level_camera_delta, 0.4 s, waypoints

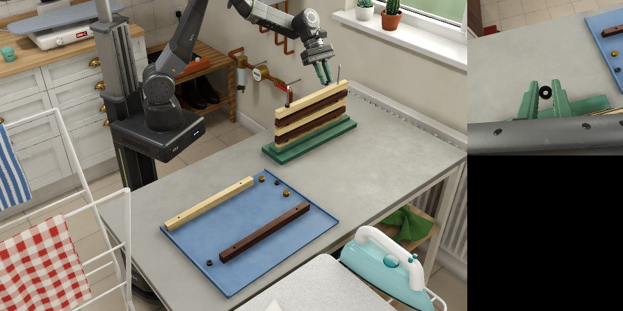R 297 849 1555, 29 74 -60, -90 0 -44, 17. Base. Camera 1146, -2 60 80, 100 4 0

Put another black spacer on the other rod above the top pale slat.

R570481636500480499483 B500500500
